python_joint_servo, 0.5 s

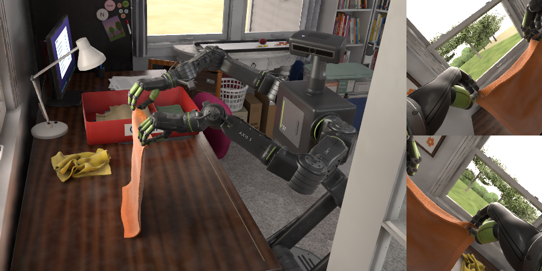R joints 113 35 -99 93 47 -48 67, 658 -93 360, 56 13 -82, 80 19 57, 1, tips 19 42 122, 21 60 126, 4 57 125, -13 54 122, -27 55 109. L joints 95 44 -74 91 56 -47 38, 661 151 359, 54 -20 -82, -77 28 -57, 1, tips 14 -43 121, 21 -59 125, 4 -59 124, -12 -54 122, -28 -56 109. Torso joints 346. Base. Camera 849 1267 956, -27 -85 -45, -96 28 5
right.servo_j([1.969, 0.617, -1.722, 1.620, 0.821, -0.838, 1.167])
right.gripper.move(0.001)
right.move_thumb(0.019, 0.042, 0.122)
right.move_index(0.021, 0.060, 0.126)
right.move_middle(0.004, 0.057, 0.125)
right.move_ring(-0.013, 0.054, 0.122)
right.move_little(-0.027, 0.055, 0.109)
left.servo_j([1.660, 0.765, -1.287, 1.586, 0.982, -0.815, 0.655])
left.gripper.move(0.001)
left.move_thumb(0.014, -0.043, 0.121)
left.move_index(0.021, -0.059, 0.125)
left.move_middle(0.004, -0.059, 0.124)
left.move_ring(-0.012, -0.054, 0.122)
left.move_little(-0.028, -0.056, 0.109)
torso.move(0.346)
base.move(0.000, 0.000, 0.000)

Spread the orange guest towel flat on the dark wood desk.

right.servo_j([1.935, 0.725, -1.728, 1.879, 0.838, -0.937, 1.209])
right.gripper.move(0.000)
right.move_thumb(0.017, 0.052, 0.118)
right.move_index(0.021, 0.050, 0.122)
right.move_middle(0.004, 0.054, 0.123)
right.move_ring(-0.013, 0.053, 0.122)
left.servo_j([1.600, 0.902, -1.305, 1.832, 1.033, -0.878, 0.680])
left.gripper.move(0.000)
left.move_thumb(0.017, -0.050, 0.118)
left.move_index(0.021, -0.051, 0.122)
left.move_middle(0.004, -0.055, 0.123)
